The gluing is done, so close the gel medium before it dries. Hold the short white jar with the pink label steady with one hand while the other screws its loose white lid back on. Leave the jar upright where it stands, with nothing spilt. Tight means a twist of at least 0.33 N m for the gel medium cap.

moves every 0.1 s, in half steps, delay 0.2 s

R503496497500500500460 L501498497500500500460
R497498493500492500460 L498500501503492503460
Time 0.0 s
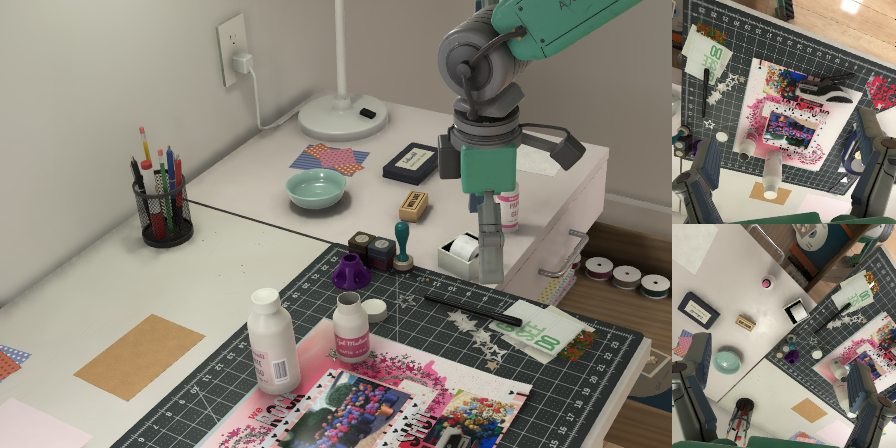C532 R544631567500600500497500400116e613546607 L532648471500600500497500400116e592546434

R486502484500482500460 L493506505510478507460
R468510468500468500500 L486520513516460512500
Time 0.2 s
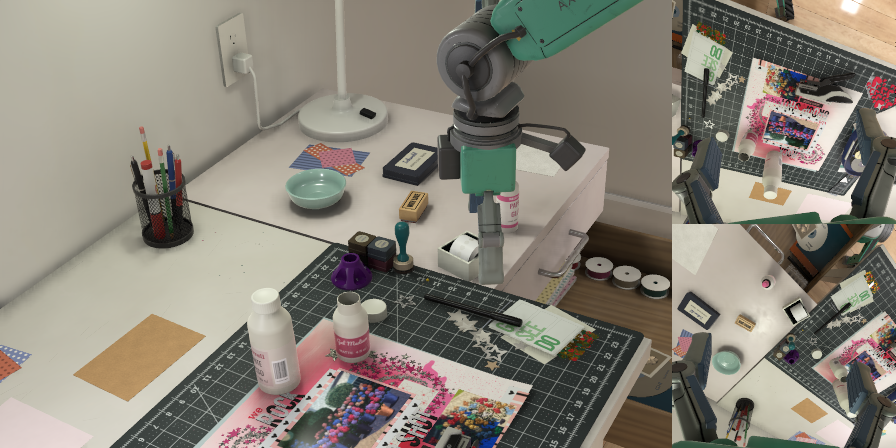C532 R544631567500600500498500400116e613546607 L531648471500600500498500400116e592546434

R449520448500454500460 L477534521525444517462
R439528440500446500479 L469544524531436517500
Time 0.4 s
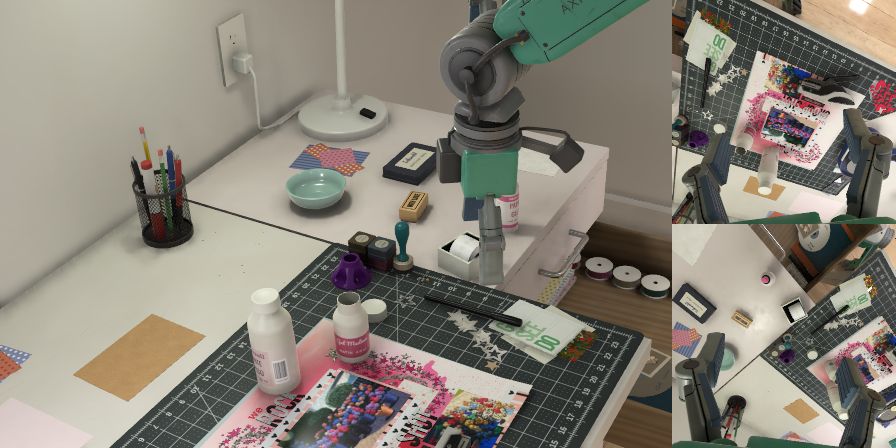C532 R541632565500600500506500400089e611547606 L530650472497600504508504400089e592546434

R436534439501444502500 L469546524535434515500
R438538440501444502500 L471546524538436512500
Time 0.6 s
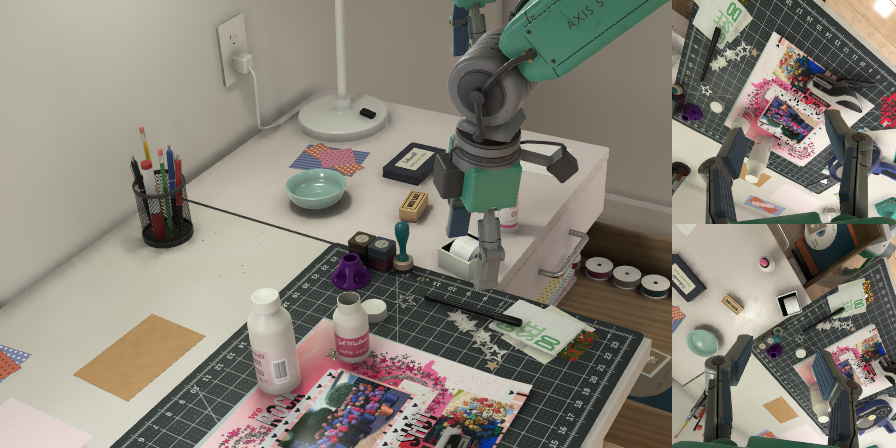C532 R535635559501600500525500403058e604549603 L527654475488599512529515406076e592547435

R441542441499446503500e428560460 L476546524541438508500
R442548443499444503500e431566463 L475550522544438505500
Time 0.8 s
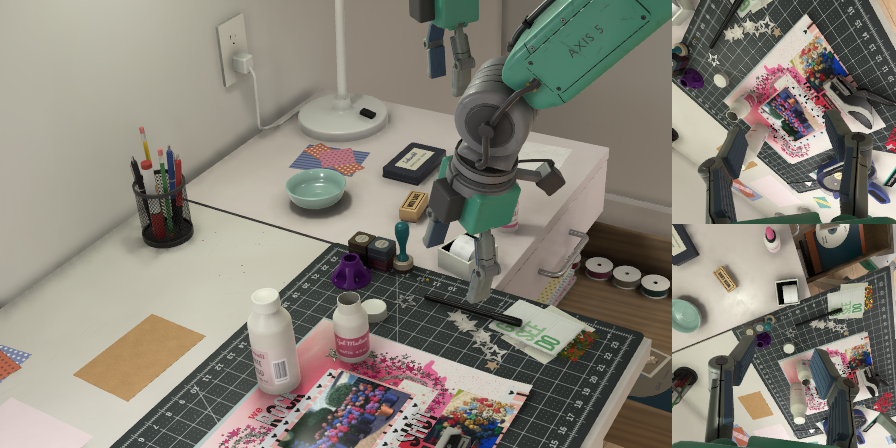C532 R528639553501600500544500410055e596554598 L524660478480596521550529418074e590548436

R446554447498444501500 L477550521547440503500
R450560450500444500500 L478550520550442500500
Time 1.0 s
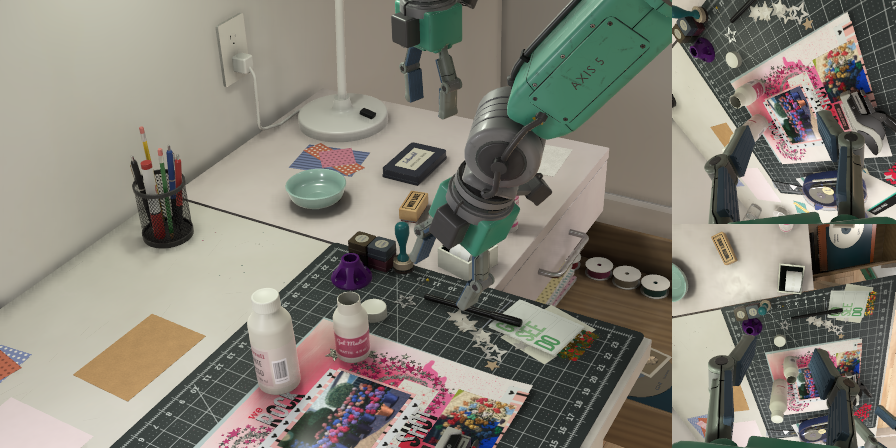C532 R522644546500600500561500421055e589559593 L521665481471591530566541437064e587551435

R453566453501444502500 L480552520553444496500
R457570456499444503500 L480552520555448496500
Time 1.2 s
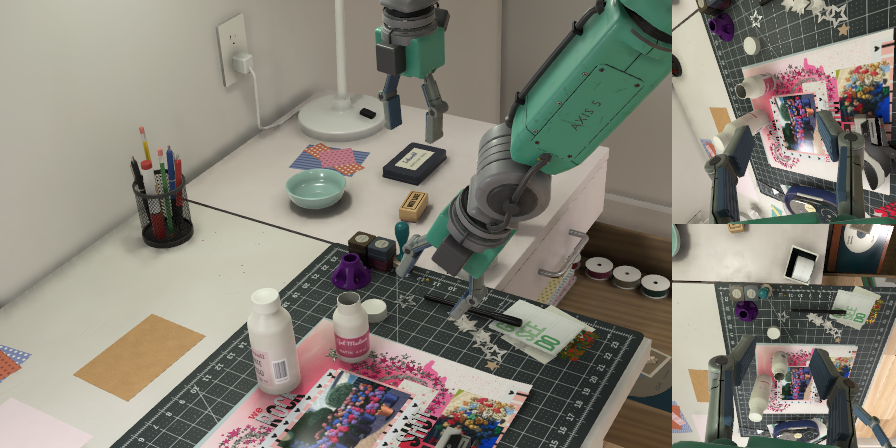C532 R516650541501600500576499435055e582566589 L518671483463585538577550461063e582556431

R462576462499444503500 L480552520558450492500
R468580468499446503500 L480552520560454491500e448666383
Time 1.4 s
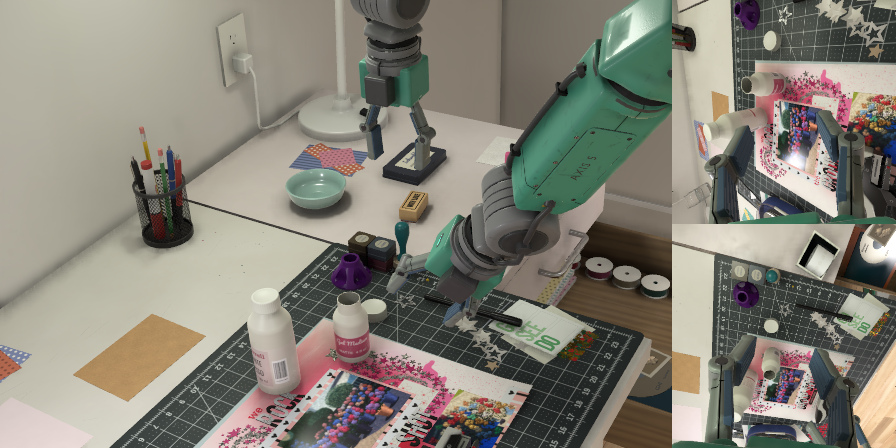C532 R511658536501600500588499453055e577573584 L516677486456578545583554487064e575565422

R475584472501446502500 L480550520561456490500
R480586478501444502500e472584471 L477548523564460487500
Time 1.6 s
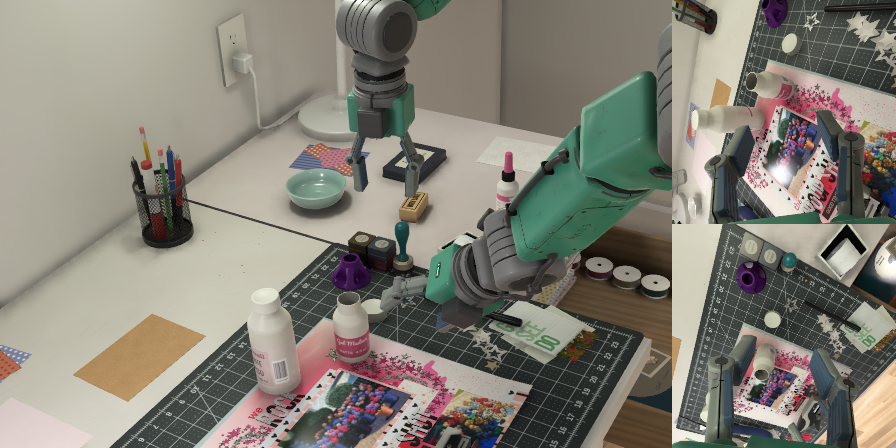C532 R506666533501600500596499472055e572580580 L513683488450569552585551514064e568578411

R485590485499444503500e476584476 L476546524567462484500
R492580491498448501500e483576481 L474538520563468485500
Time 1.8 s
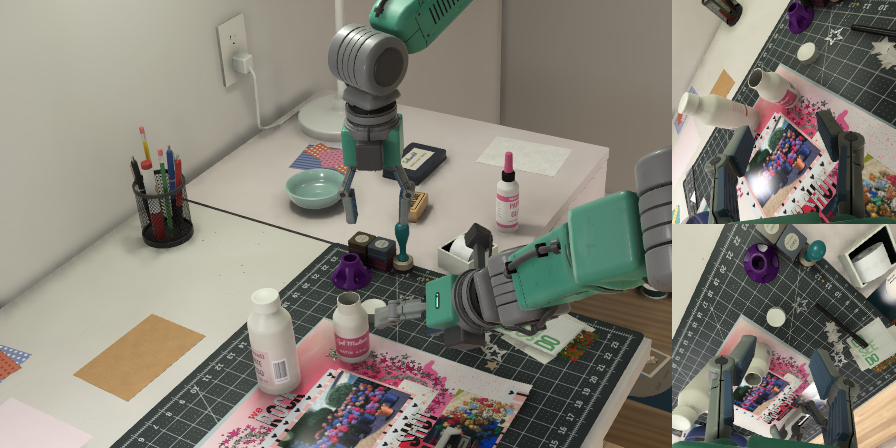C532 R503676530501600500600499491055e569588576 L511688490444559558583541538064e564596400

R496564495501454502500 L478528519558474488500
R502546499501464502500 L482516514544482491500
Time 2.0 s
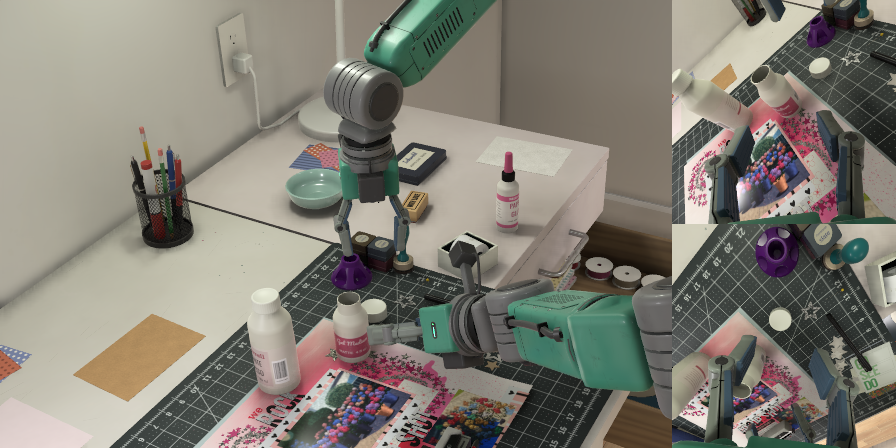C532 R502686528501600500599499512055e567596574 L508693493440549563579524557064e564617392

R503528501499476503500 L489506509530488493500
R503512501498488501500 L495498509516494497500
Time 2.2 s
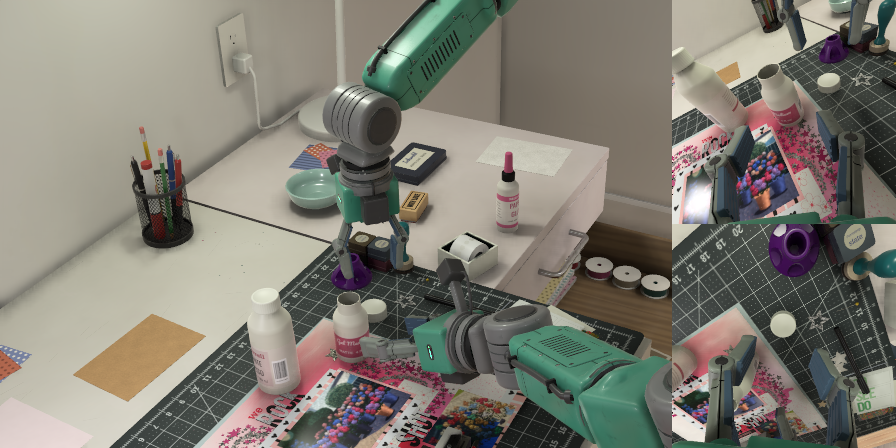C532 R501692527500600501596500528055e565602573 L506697495436540566574508567064e568635388

L500498504
R503498501
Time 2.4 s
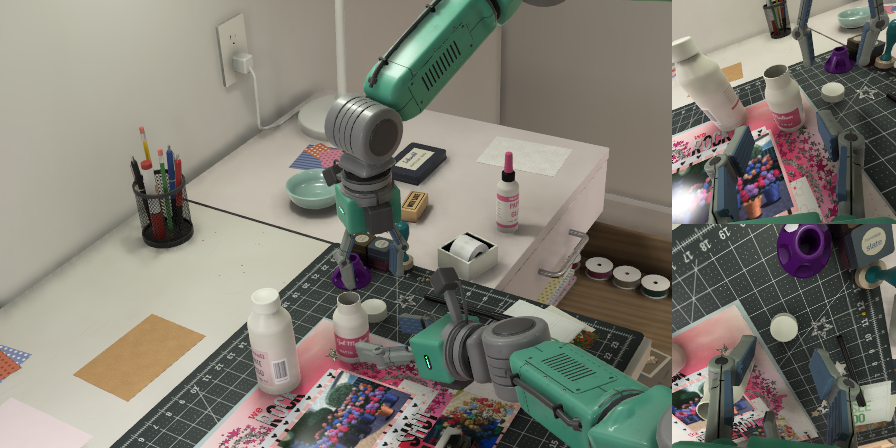C532 R501695527500600500594500535055e565605572 L505697496435535567572501570064e571644388

hold
hold
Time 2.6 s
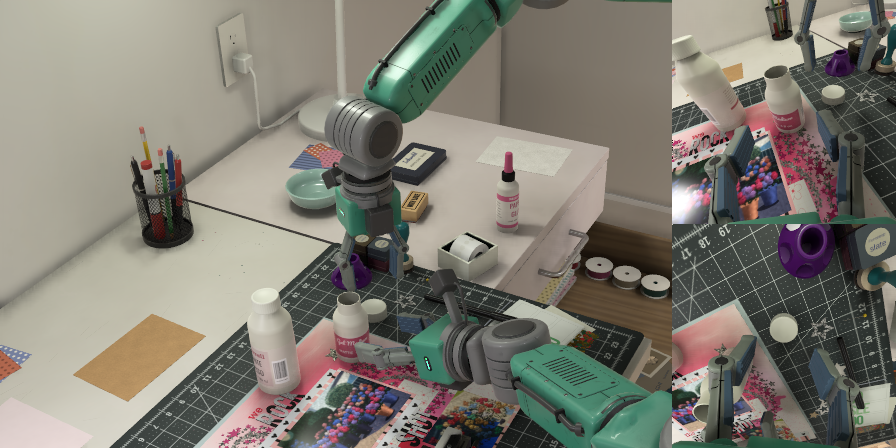C532 R501695527500600500593500536055e565605572 L504697496434535567571500570064e572646388

hold
L503496501
R505494502 L503494503
hold
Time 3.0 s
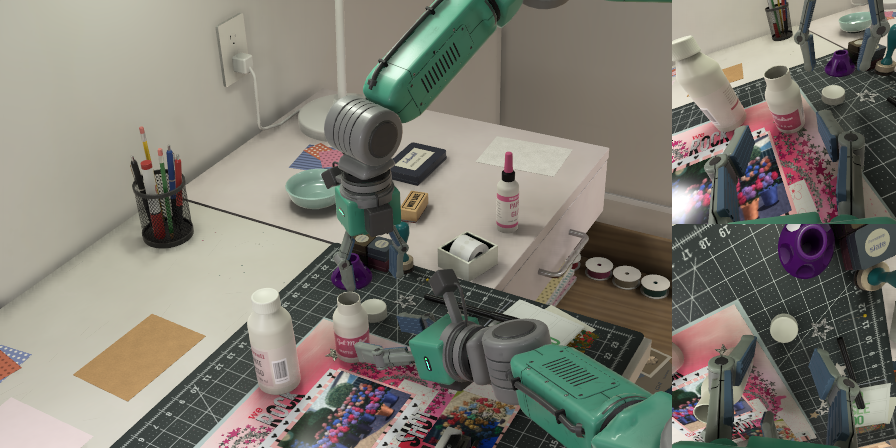C532 R501695527500600500594500535055e565606572 L504697496434534567571500570063e572646388

L503494503
hold
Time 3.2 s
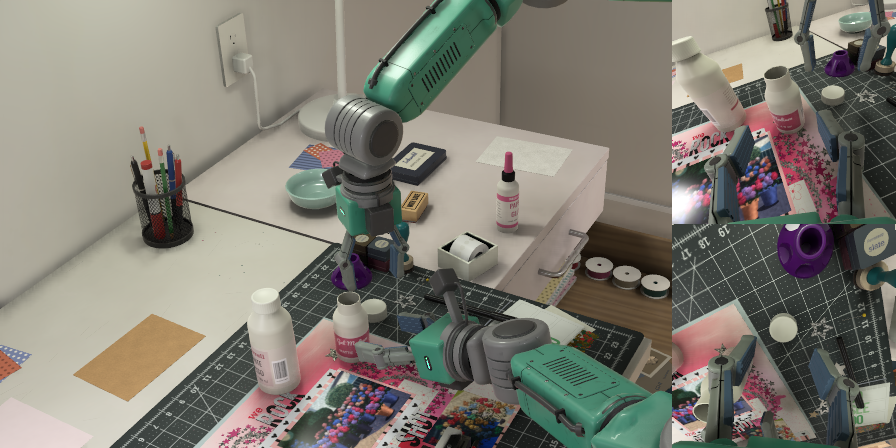C532 R501695527500600500594500535055e565605572 L505697496434534567571500570064e572646388

hold
R502506504 L494502507
R500518504 L487508515
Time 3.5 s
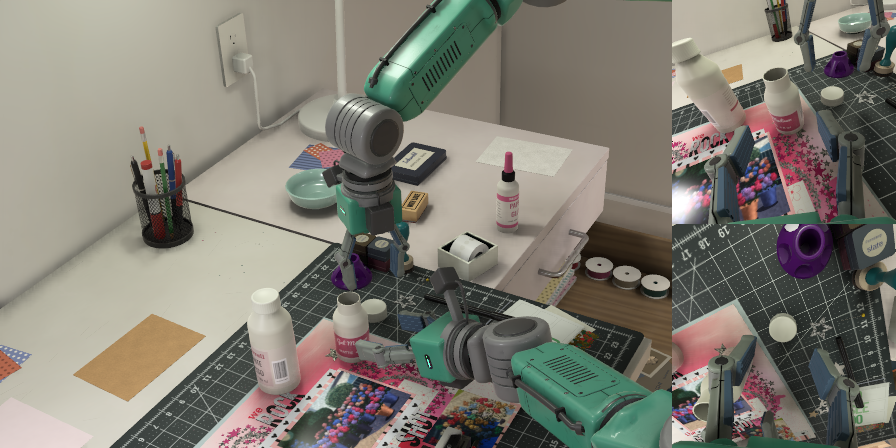C532 R501695528500600500594500535055e565605573 L505697496434534567571500570064e572646388

R500536504 L477514528
R502546504 L470516535
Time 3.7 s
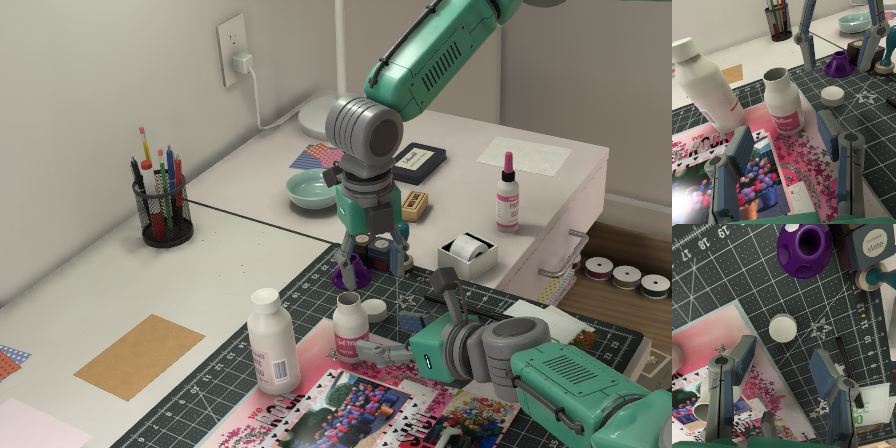C532 R501696528500600500594500535055e565605573 L504697497434534567571500570063e572646388

R502546504 L468516536
R501538502 L472512530
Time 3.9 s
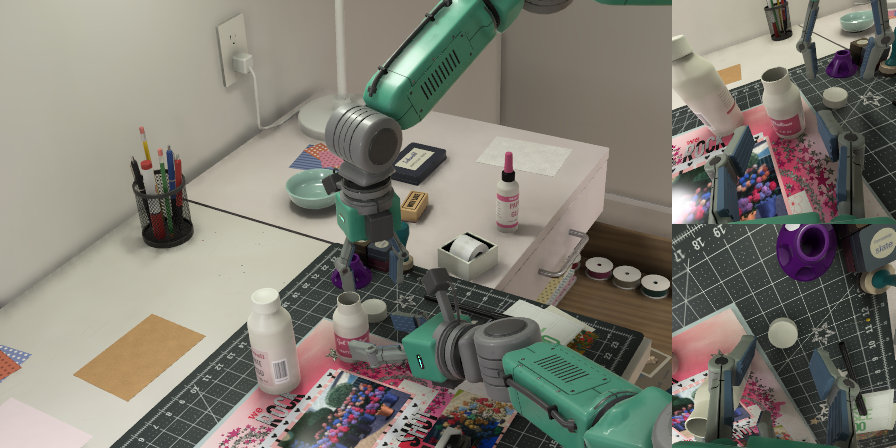C532 R501699528500600500594500535055e565608572 L502699499434534567571500570063e571647392

R502526499 L481506521
R504516498501500502460 L490502513500500500460
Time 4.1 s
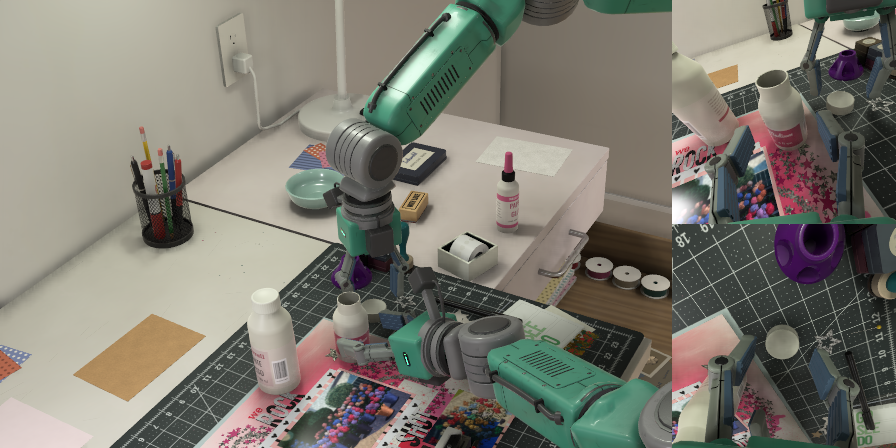C532 R501705528500600500594500535055e565612571 L498701503434534567572500570064e570649397

R504504500501500502460 L498500505500500500460
R504498500500500500460 L501498502500500500460
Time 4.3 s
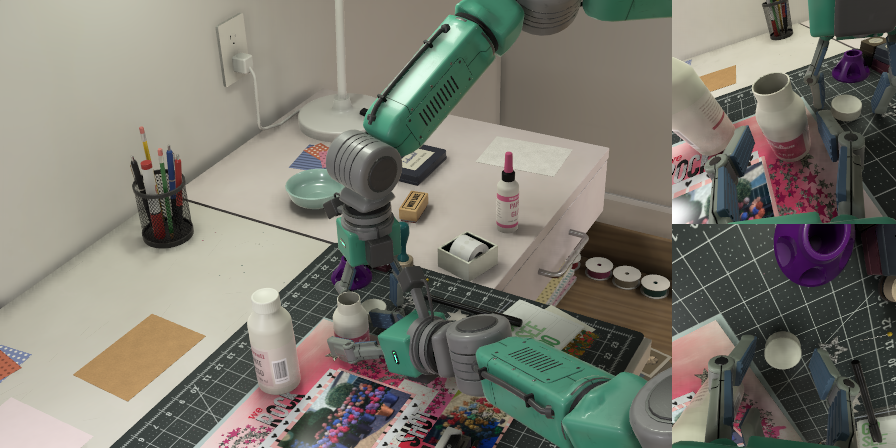C532 R501709528501600500594500535055e564614570 L495702506434534567572500570064e570650401

R503496501500500500460 L502496499501500502460
R503496501500500500490 L502496499501500502460
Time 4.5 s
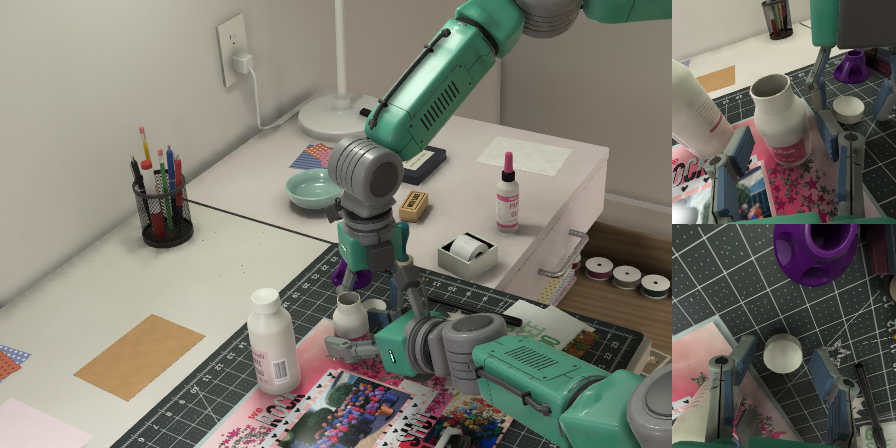C532 R501710528500600500594500535050e564615569 L495703506434534567572500570060e569651402

R503496501500500500490 L502496499500500500490
R503494501500500500490 L503496501500500500490
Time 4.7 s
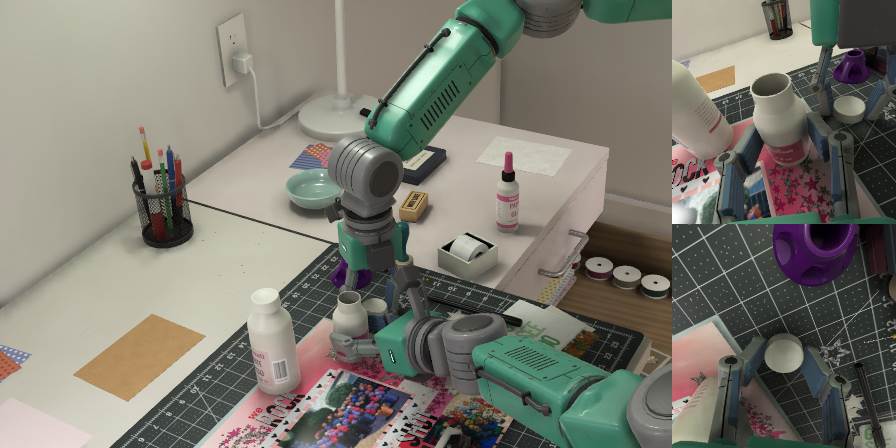C532 R501710528500600500594500535036e564615569 L495703506434534567572500570043e570651402

R503486501 L503496501500500500490
R502474499501498502500
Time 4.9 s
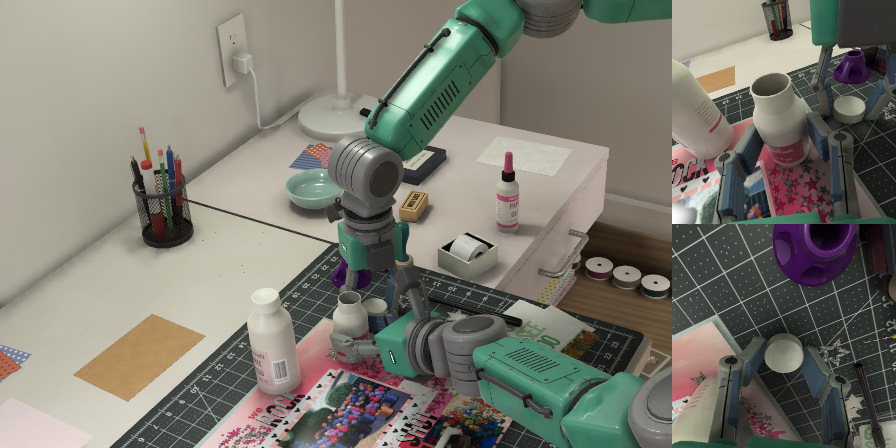C532 R501710528500600500594500535036e564615569 L495703506434534567572500570043e570651402

R502452499499490503500e501482513
R502434499498476501500
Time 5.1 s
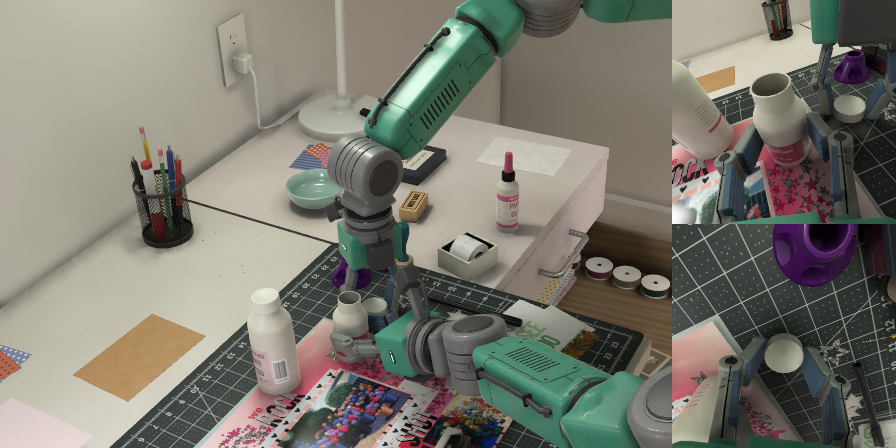C532 R501709528500600500594500535036e564614570 L495703506434534567572500570043e570651402

R502424499497452503500
R504424498496430506500
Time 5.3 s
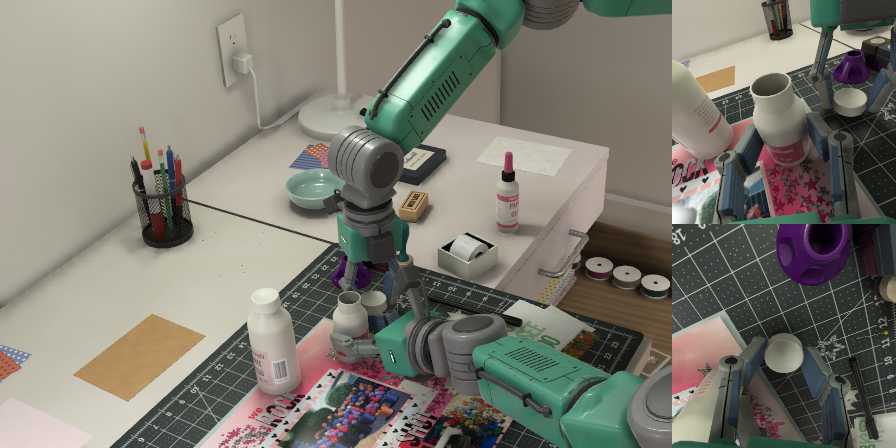C532 R501705528499600500592501538036e565611571 L495703506434534567572500570043e570651402

R504424494497412508500
R501426488497402508500e505482522
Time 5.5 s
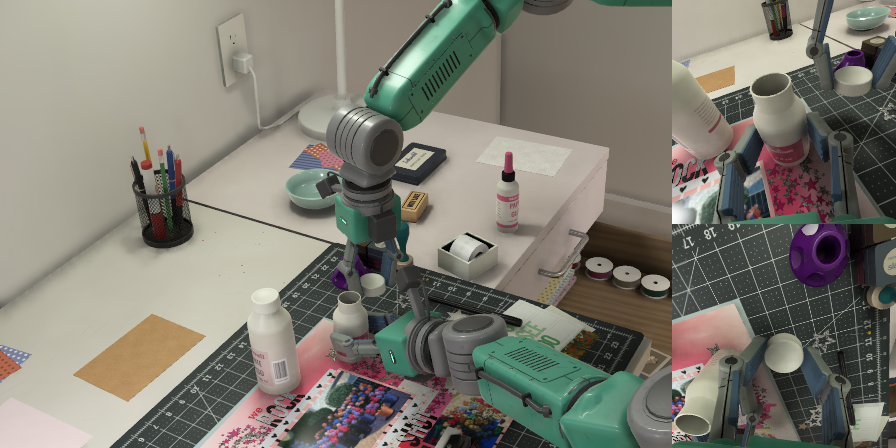C532 R501697528498600499585502552036e565606574 L495703507434534567572500570043e570651402

R498438470497396512500e503492512
R496454456498394516500e498502496
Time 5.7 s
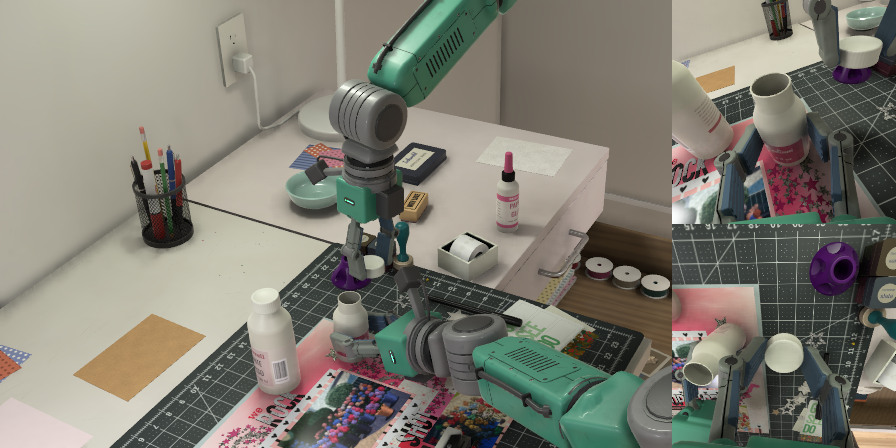C532 R501689528496600497564505576036e566602577 L495703506434534567572500570043e570651402

R496478447500394520500e494516487
R498498446502400519500
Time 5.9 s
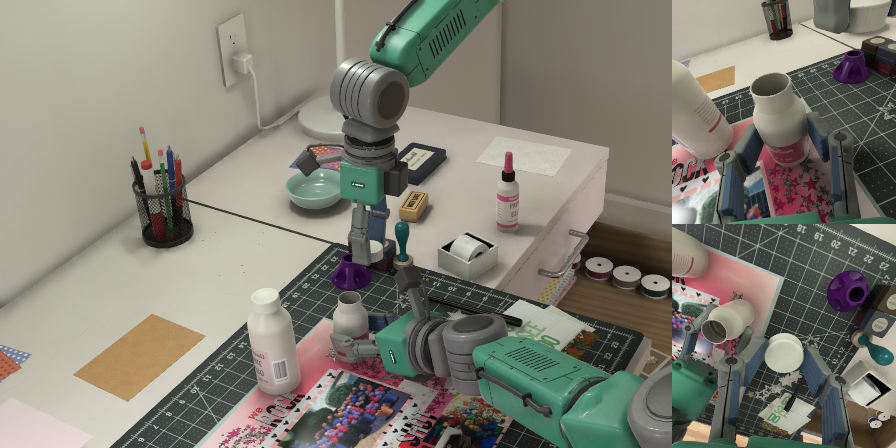C532 R501682525494600493531508595036e567600579 L495703506434534567572500570043e570651402

R498508461502420514500
R500504476500446511500
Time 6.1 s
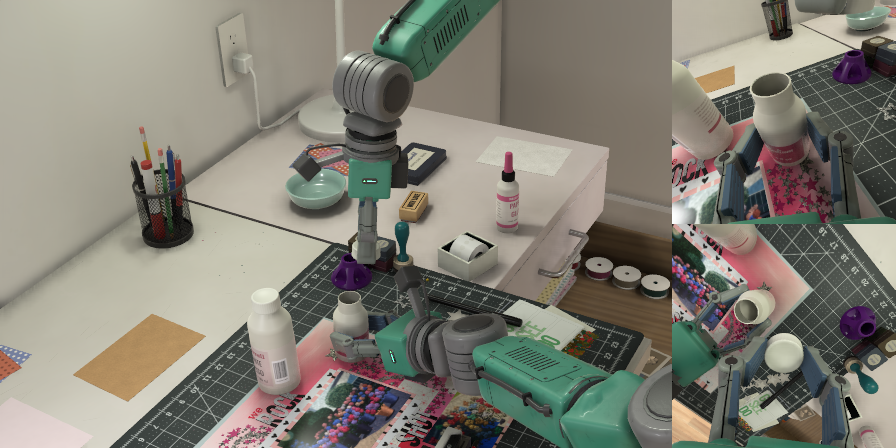C532 R500680519490599490492509599036e566600579 L495703507434534567572500570043e570651402

R502500490501472506500
hold
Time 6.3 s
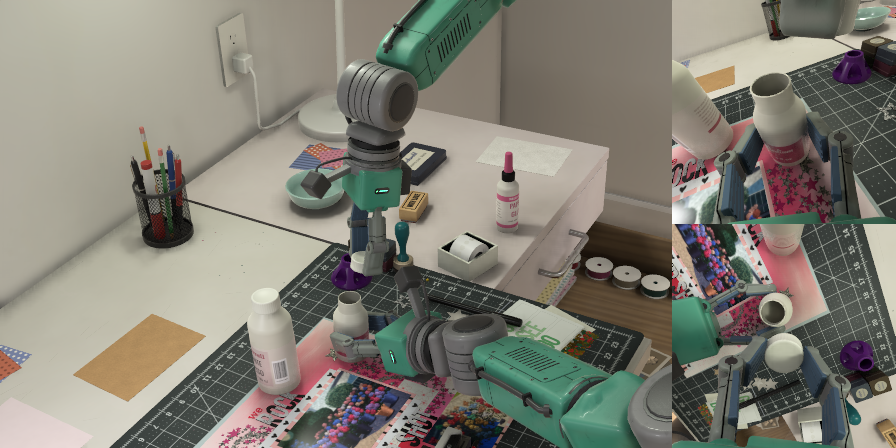C532 R499681515488599488461507592036e566602577 L495703507434534567572500570043e570651402

hold
hold
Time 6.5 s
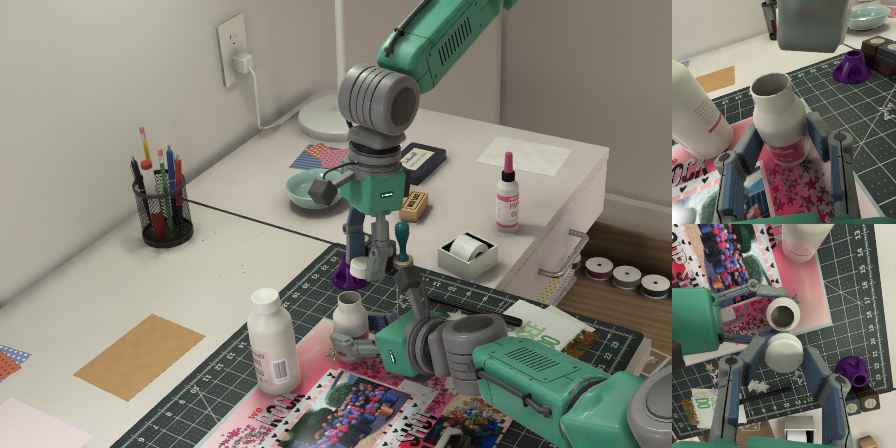C532 R499681513487598486451505587036e566603577 L495703507434534567572500570043e570651402

hold
hold
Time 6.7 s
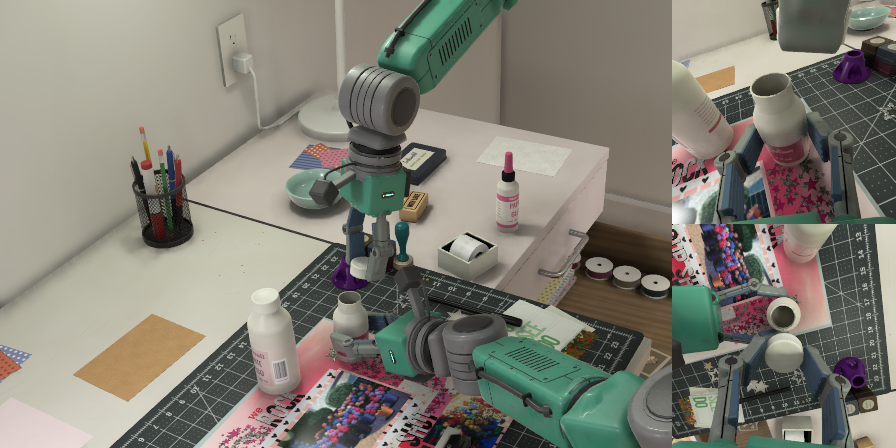C532 R499681513487598487450505586036e566603577 L495703506434534567572500570043e570651402

L502496499
hold
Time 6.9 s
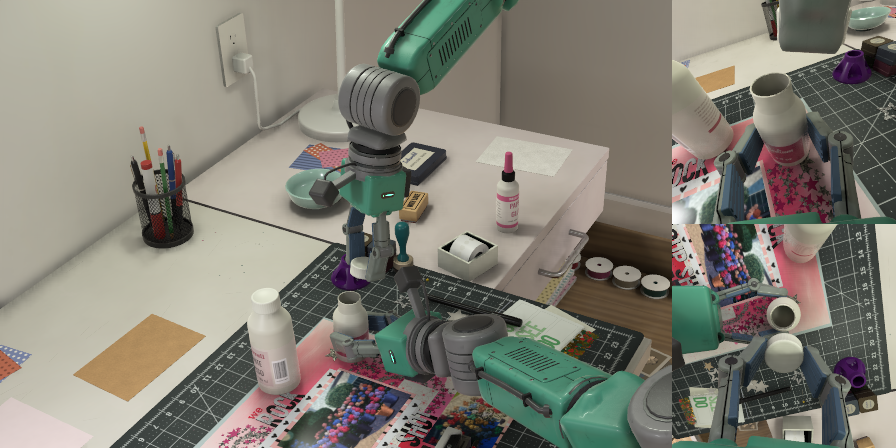C532 R499681513487598487450505586036e566603577 L495703506434534567572500570043e570651402

hold
R492506491
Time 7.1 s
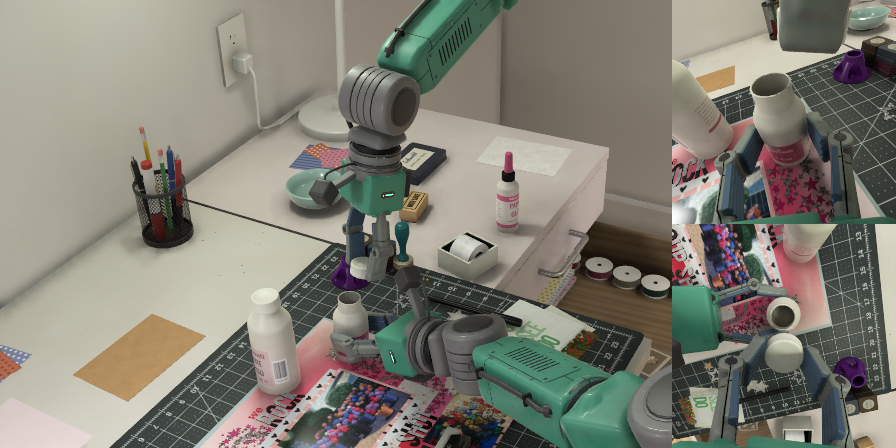C532 R499681513487598487450505586036e566602577 L495703506434534567572500570043e570651402

R483516481
R481522478 L502496499
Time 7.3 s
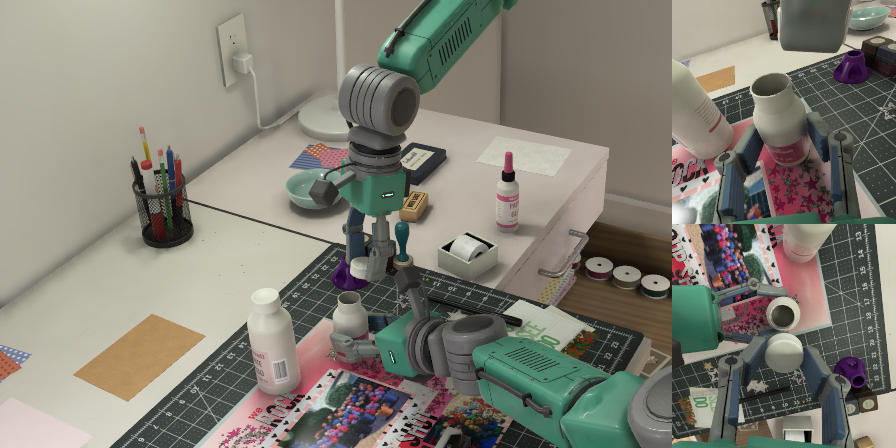C532 R499681513487598487450505587036e566602577 L495703506434534567572500570043e570651402

R485520480
R489512485
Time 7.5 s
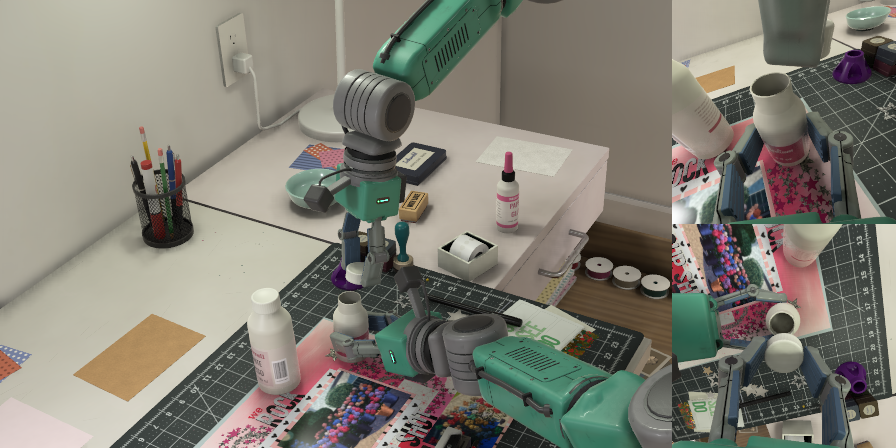C532 R497683512487598487450505587036e565605573 L495703506434534567572500570043e570651402

R493506490
R498502495
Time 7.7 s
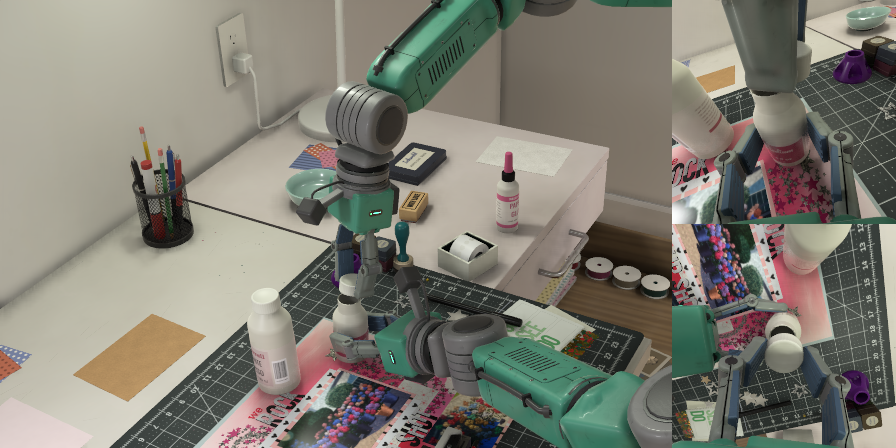C532 R495686509487598487450505587036e565608570 L495703506434534567572500570043e570651402

R501502497
R502502499502500499500
